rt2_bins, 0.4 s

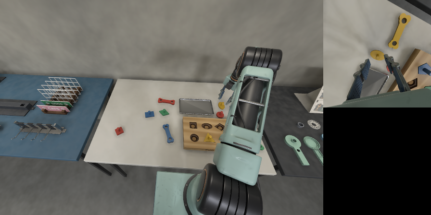R 624 -249 75, 0 -1 -100, -77 -64 1, 52. Base. Camera -5 141 751, 61 4 -79, 7 -100 0

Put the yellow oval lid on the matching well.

0 127 126 101 128 128 128 203 128 128 128
